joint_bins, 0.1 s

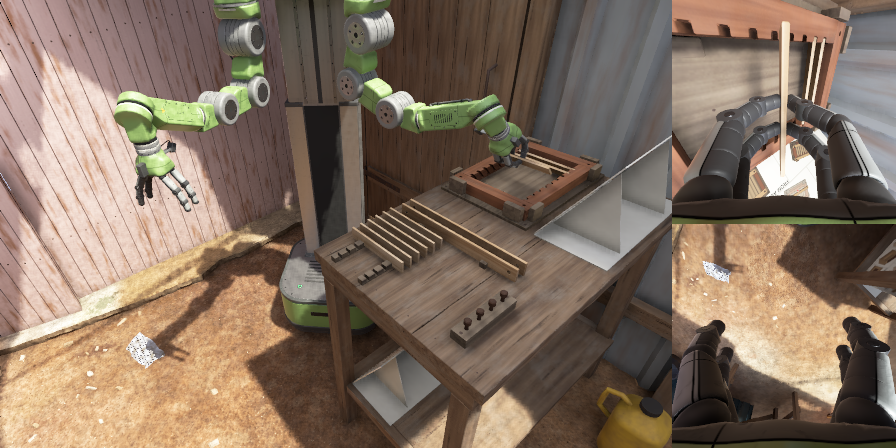R joints 15 5 75 36 113 156 16, 542 -321 140, 0 0 -100, 15 99 0, 126, tips 18 -74 147, 18 74 147, -18 74 147, -18 -74 147. L joints 52 -20 77 51 97 119 32, 215 645 108, -46 50 -74, -52 52 68, 0, tips 19 7 146, 18 -9 146, -18 -9 146, -18 7 146. Torso joints 686. Base. Camera 1407 313 722, -79 -16 -59, -14 99 -7

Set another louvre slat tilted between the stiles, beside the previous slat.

128 128 128 128 128 128 128 255 128 128 128 128 128 128 128 128 128 128 128 128 136 133 119 127 133 116 132 0 128 128 128 128 128 128 128 128 128 128 128 128 128 128 128 128
